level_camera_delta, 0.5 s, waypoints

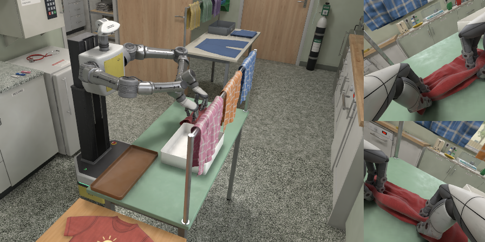R 108 1003 1727, 10 98 15, 92 -4 -40, 6, tips 15 29 135, 24 48 134, 7 55 137, -11 60 131. L 163 1007 1858, -4 98 -17, -92 3 39, 2, tips 16 -37 136, 26 -54 136, 7 -55 136, -11 -52 132. Base. Camera 1847, 2 51 86, 100 -4 0

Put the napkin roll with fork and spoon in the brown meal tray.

R501494500500500500494t502524493i498492496m499490495r500499500 L501490500500500500498t503473490i496514494m500508496r500501500
